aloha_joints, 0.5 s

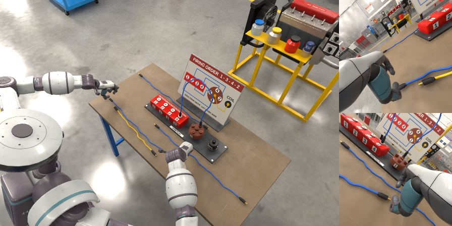R joints 74 53 -66 116 36 -65 49, 704 -178 49, 8 -1 -100, 97 24 7, 15, tips 24 34 133, 26 83 135, 8 54 93. L joints 40 84 -34 109 52 -43 40, 643 540 52, 5 2 -100, -100 -6 -5, 15, tips 24 -33 133, 26 -83 135, 9 -55 93. Torso joints 484. Base. Camera 173 -640 1369, 41 46 -79, 75 -66 0
[0.700, 1.462, -0.602, 1.903, 0.913, -0.747, 0.705, 0.13, 0.024, -0.033, 0.133, 0.026, -0.083, 0.135, 0.009, -0.055, 0.093, 1.296, 0.931, -1.149, 2.020, 0.620, -1.127, 0.862, 0.12, 0.024, 0.034, 0.133, 0.026, 0.083, 0.135, 0.008, 0.054, 0.093, 0.484, 0.000, 0.000, 0.000]

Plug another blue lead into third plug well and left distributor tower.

[0.684, 1.487, -0.616, 1.883, 0.905, -0.738, 0.647, 0.13, 0.024, -0.034, 0.133, 0.025, -0.083, 0.135, 0.009, -0.055, 0.092, 1.305, 0.930, -1.176, 2.023, 0.625, -1.146, 0.793, 0.13, 0.024, 0.034, 0.133, 0.026, 0.083, 0.135, 0.008, 0.055, 0.093, 0.484, 0.000, 0.000, 0.000]
